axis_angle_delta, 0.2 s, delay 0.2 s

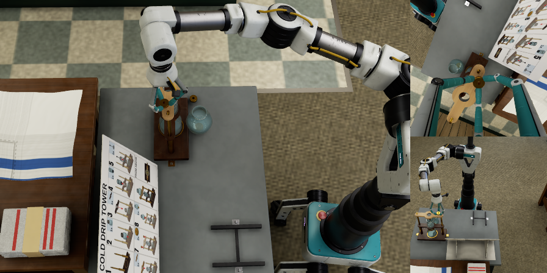R 722 -133 333, 0 0 -100, 99 11 0, 22, tips 0 -17 198, 15 9 199, -16 9 199. Camera 561 590 1614, 2 -44 -90, -99 -10 3

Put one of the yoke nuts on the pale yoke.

position: -1.0 1.3 -0.6; rotation: -0.17 -0.36 -0.92 0.2; gripper: 0.8; thumb: 0.0 1.5 -0.4; index: -2.1 -1.1 -0.8; middle: 2.0 -1.2 -0.8
